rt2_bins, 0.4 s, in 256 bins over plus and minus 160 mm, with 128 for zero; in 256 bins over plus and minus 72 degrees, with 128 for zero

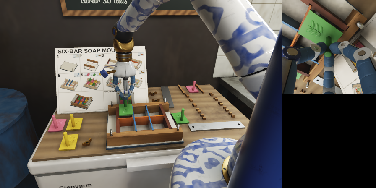R 489 281 980, -2 1 -100, 100 7 -2, 5, tips 0 -12 145, 9 5 145, -9 5 145. Base. Camera -184 301 1336, 88 -11 -46, -12 -99 1

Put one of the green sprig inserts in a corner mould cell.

0 128 128 121 128 128 129 235 128 128 128 128 128 128 128 128 128 128 128 128
